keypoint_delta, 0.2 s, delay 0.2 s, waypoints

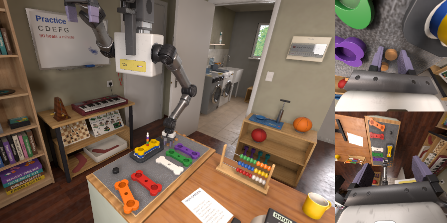R -321 -55 723, 0 100 0, -93 0 38, 94. L 47 735 1111, 0 100 0, -90 0 43, 37. Base. Camera 763, 2 39 92, 100 -6 0

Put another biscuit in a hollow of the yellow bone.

R500500500 L501501500507499496490500504 B500500500
